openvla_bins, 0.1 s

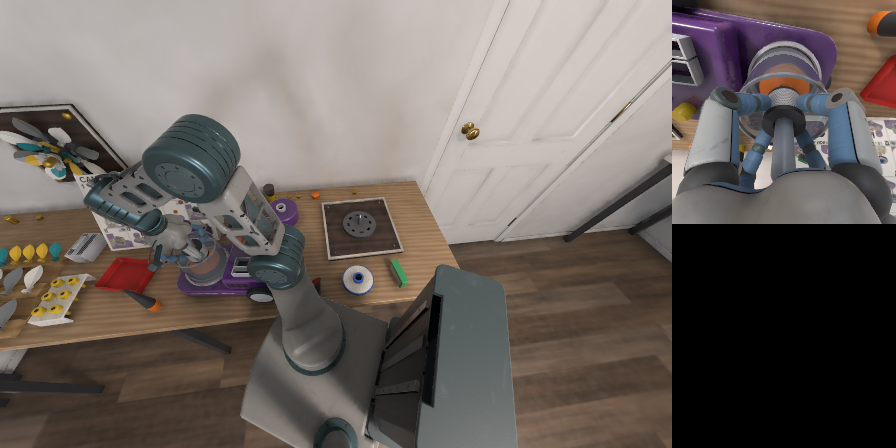R -450 74 698, -2 44 90, -81 -54 24, 54, tips 0 -36 157, 35 0 158, 0 37 158, -37 0 157. Base. Head -69 52. Camera 782, 0 -62 -79

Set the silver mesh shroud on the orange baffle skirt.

128 126 126 128 128 128 99 128 125 128 132 128 128 128 131 128 125 128 128 128 128 128 128 128
